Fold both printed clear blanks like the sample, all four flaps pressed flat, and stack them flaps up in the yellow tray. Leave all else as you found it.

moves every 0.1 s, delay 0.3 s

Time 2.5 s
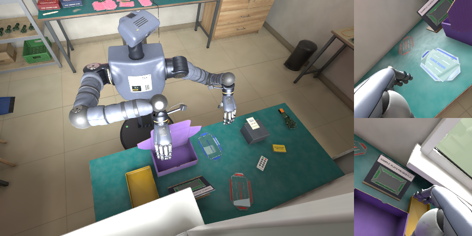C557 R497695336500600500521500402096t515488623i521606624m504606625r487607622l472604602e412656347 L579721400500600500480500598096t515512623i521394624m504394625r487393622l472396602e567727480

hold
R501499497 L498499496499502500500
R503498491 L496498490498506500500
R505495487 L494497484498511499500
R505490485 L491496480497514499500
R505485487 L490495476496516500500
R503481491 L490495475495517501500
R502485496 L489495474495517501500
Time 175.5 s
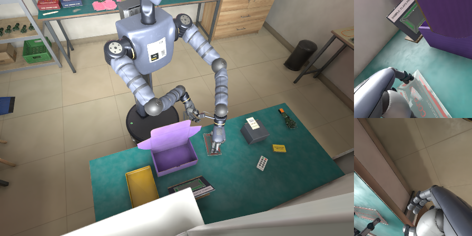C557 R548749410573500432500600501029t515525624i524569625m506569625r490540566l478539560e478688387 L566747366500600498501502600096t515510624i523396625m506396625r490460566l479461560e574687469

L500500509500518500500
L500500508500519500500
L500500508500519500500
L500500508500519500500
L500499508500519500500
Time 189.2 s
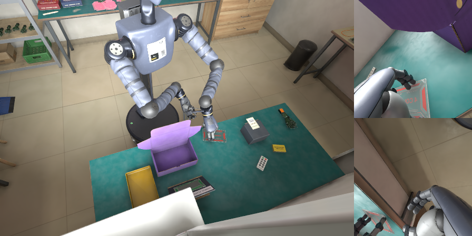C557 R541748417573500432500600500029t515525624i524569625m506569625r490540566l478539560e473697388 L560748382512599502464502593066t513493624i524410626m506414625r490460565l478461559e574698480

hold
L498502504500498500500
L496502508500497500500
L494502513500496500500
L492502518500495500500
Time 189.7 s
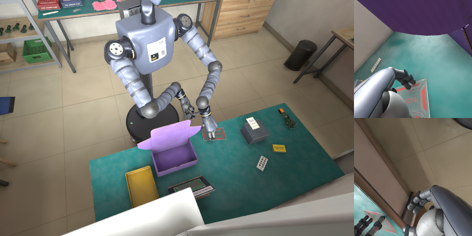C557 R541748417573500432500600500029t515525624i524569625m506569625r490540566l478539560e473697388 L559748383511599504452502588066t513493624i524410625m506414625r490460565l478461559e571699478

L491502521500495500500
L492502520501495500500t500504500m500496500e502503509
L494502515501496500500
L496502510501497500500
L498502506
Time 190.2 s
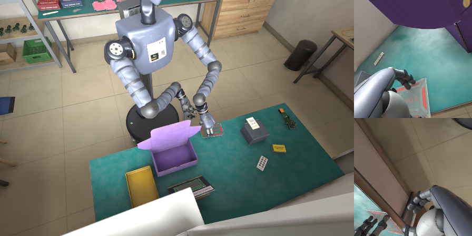C557 R541748417573500432500600501029t515525624i524569625m506569625r490540566l478539560e473697388 L556748390511599504446503584065t515491624i524409625m506414625r490460565l478461559e571702483

L499502503
hold
hold
hold
hold
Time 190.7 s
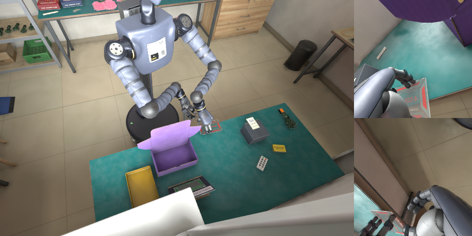C557 R541749417573500432500600500029t515525624i524569625m506569625r490540566l478539560e473697388 L554748394510599504442502581070t514495624i524408625m506410625r490460565l478461559e572703485

hold
L500500501
L500498501
L500495501
L500491500
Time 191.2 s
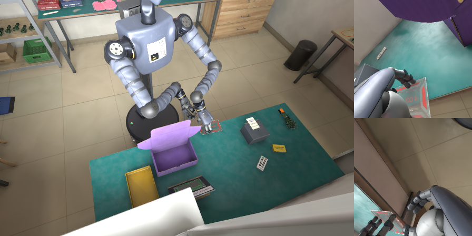C557 R541748417573500432500600501029t515525624i524569625m506569625r490540566l478539560e473697388 L554748394510599505442502581071t514495624i524408625m506410625r490460565l478461559e572703485

L500482500r500500501l501500501
L502474500500501500500
L511470504500505500500r500500501
R501500499 L521472509500510502500
R506501496499499500500 L530478514499513503500e525480529
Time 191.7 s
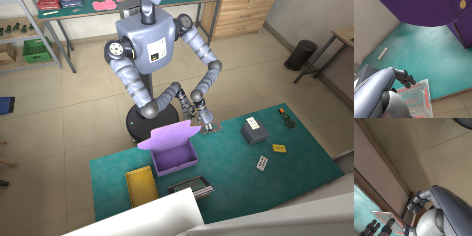C557 R541749417573500432500600501029t515525624i524569625m506569625r490540566l478539560e473697388 L554743395510599505442502581070t514495624i524410626m506410625r490460565l479461559e573701484

R512501492 L533486516499515503500
R518502488 L534491515500516503500
R522503485 L534493515500517504500
R519502486 L535493515500517504500
R513501490500499500500 L535493515500516503500
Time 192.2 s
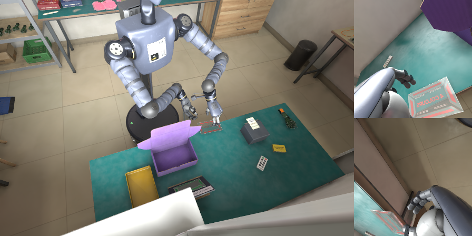C557 R544749415574500432500600500029t515525624i524569625m506569625r490540566l478539560e473697388 L565731400508600503458501591070t515495624i524410626m506410625r490460566l479461559e583693495

R507501495 L532493514499515503500
L529494513499513503500
L523495510500511502500
L517496507500508501500
L509498504500505501500
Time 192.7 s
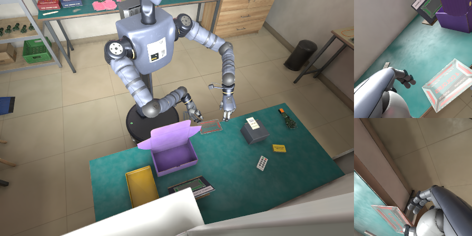C557 R552750409574500433500600499029t515525624i524569625m506569625r490540566l478539560e474695388 L583727407502600501487500599070t515495624i524410626m506410625r490460566l479461559e589684510

hold
L499500500500500500500
hold
L500501500
R500500499
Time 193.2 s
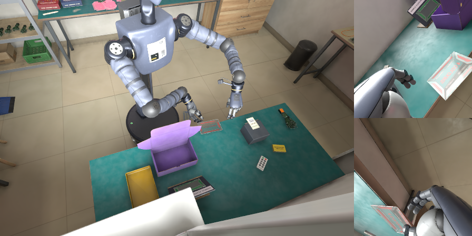C557 R552750409574500433500600500029t515525624i524569625m506569625r490540566l478539560e474695388 L591725411500600500500500600070t515495624i524410626m506410625r490460566l479461559e591682514

R505500495
R510500491
R513500490
R512500491
R509499493
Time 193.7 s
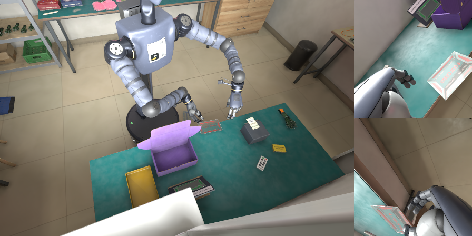C557 R553750409574500433500600500029t515525624i524569625m506569625r490540566l478539560e475694388 L591726411500600500499500600070t515495624i524410626m506410625r490460566l479461559e591682514

R505499495
R502500498
hold
hold
hold
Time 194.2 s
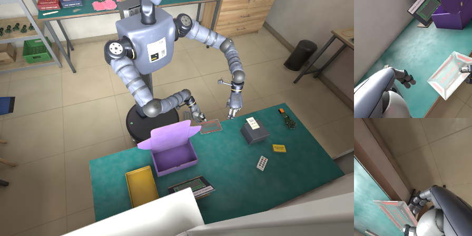C557 R558750404574500433500600500029t515525624i524569625m506569625r490540566l478539560e476693388 L591726411500600500499500600070t515495624i524410626m506410625r490460566l479461559e591682514

hold
Rt500506500i500496500m500495500
hold
Rt500506500i500496500m500495500
Rt500504500i500496500m500495500
Rt500504500i500496500m500495500
Rt500504500i500496500m500495500
Rt500505500i500496500m500495500
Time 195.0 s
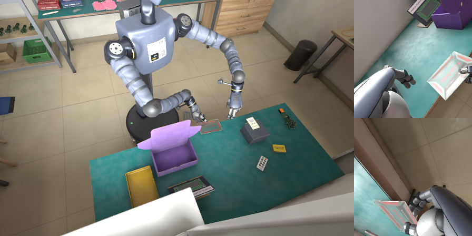C557 R558750404574500433500600500019t515531625i524565625m506564625r490540566l478539560e476693388 L591726411500600500499500600070t515495624i524410626m506410625r490460566l479461559e591682514

Rt500505500i500496500m500495500
Rt500505500i500495500m500495500
Rt500505500i500495500m500495500
Rt500502500i500495500m500495500
Rt500499499i500495500m500500499
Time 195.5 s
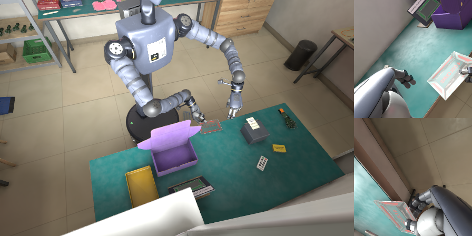C557 R558750404574500433500600500005t515537625i524559625m506556625r490540566l478539560e476693388 L591726411500600500499500600070t515495624i524410626m506410625r490460566l479461559e591682514

Rt500505498i500499499m500498498
Rt501512496i499498498m500496497r500500498l501500498
Rt501517495i499497498m499493497r500500497
Rt501516495i498495498m499492497r500500497l501500497
R500499500t501514495i498494498r500500497
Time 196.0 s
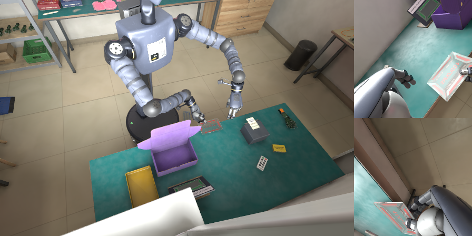C557 R558750404574500433500600500000t515539624i524553626m506553625r490540566l478539560e476693388 L591726411500600500499500600070t515495624i524410626m506410625r490460566l479461559e591682514

R500497500r500500497l501500498
R500493500r500500497l500500498
R500489500i499493497r500500497l500500498
R500490500
Rr500501497l500501498
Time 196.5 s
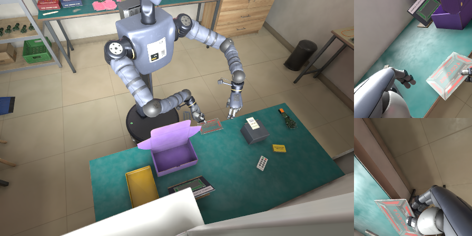C557 R558749404574500433500600500000t515542624i523554625m506553626r490540562l479539556e476693388 L591726411500600500499500600070t515495624i524410626m506410625r490460566l479461559e591682514

R500498500
hold
Rr500501499l500501498
hold
R498498501502502500500
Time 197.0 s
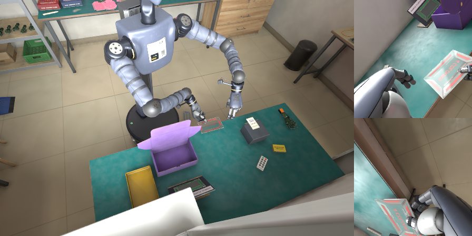C557 R558746404574500433500600500000t515542624i523554625m506553626r490540558l478540553e476691386 L591726411500600500499500600070t515495624i524410626m506410625r490460566l479461559e591682514

R497493503505506499500r499501499
R495487506509511498500
R493483508512515498500
R490478508515516498500
R487473506517515499500
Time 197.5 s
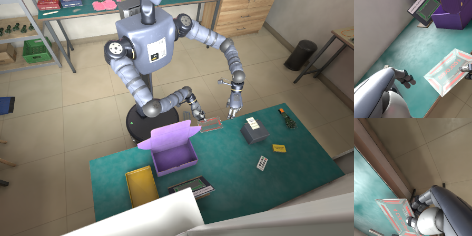C557 R557744405570502429501600505000t515542624i523554625m506553626r490542556l478541551e476691386 L591726411500600500499500600070t515495624i524410626m506410625r490460566l479461559e591682514

R483470502520513500500
R479467499522510501500
R476464496523507501500
R473463493523504501500
R471463490523502500500
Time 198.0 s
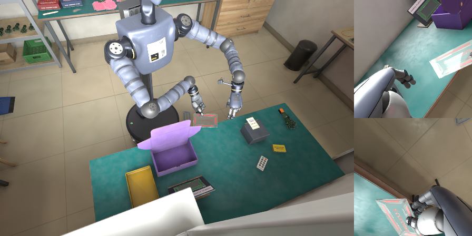C557 R549731407550527418507593535000t515542624i523554625m506553626r490542556l478541551e474691385 L591726411500600500499500600070t515495624i524410626m506410625r490460566l479461559e591682514

R469463488524499500500
R468463486524497499500
R467463484524496498500
R465463482524495497500
R464463481523495495500
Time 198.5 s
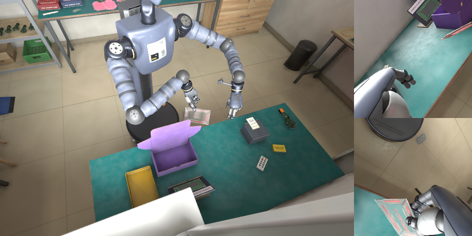C557 R534713404547561436508569572000t515542624i523554625m506553626r490542556l478541551e457688372 L591726411500600500499500600070t515495624i524410626m506410625r490460566l479461559e591682514

R464463480522494494500
R463463479521494493500
R463464477519494492500
R463465477517495491500
R463466476515495491500
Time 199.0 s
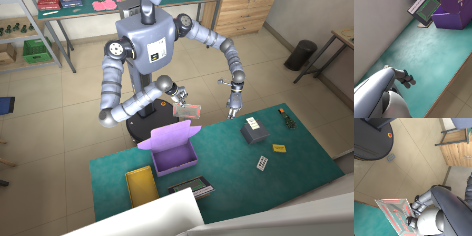C557 R515693395557577471504533594000t515542624i523554625m506553626r490542556l478541551e428683365 L591726411500600500499500600070t515495624i524410626m506410625r490460566l479461559e591682514

R464467476513496490500
R464468475511497490500
R463468475508498490500t500513495i499494498m500492495r500501500e463487511
R463469474506499491500e465484511
R463471473503500492500
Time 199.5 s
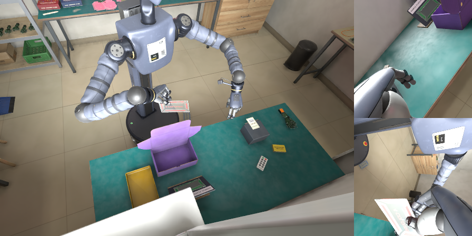C557 R495674384571570498498505600000t515542624i523554625m506553626r490542556l478541551e402679368 L591726411500600500499500600070t515495624i524410626m506410625r490460566l479461559e591682514

R463473471500502493500
R463475470497505493500
R463479468495507495500e470477516
R463484466493509497500
R466491463492512499500e481489514
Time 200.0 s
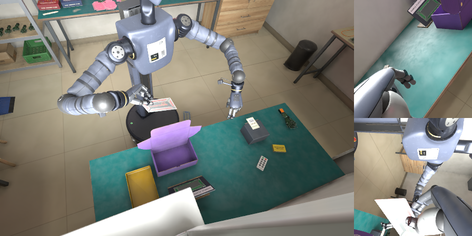C557 R476658371581558502498500600000t515542624i523554625m507553625r490543556l478541551e384672374 L591726411500600500499500600070t515495624i524410626m506410625r490460566l479461559e591682514

R470500460492516502500e492508509
R475511458494518503500e498519506
R480522458498520503500e501524505
R486531460502520501500e502526506
R492537462506520500500e503527507
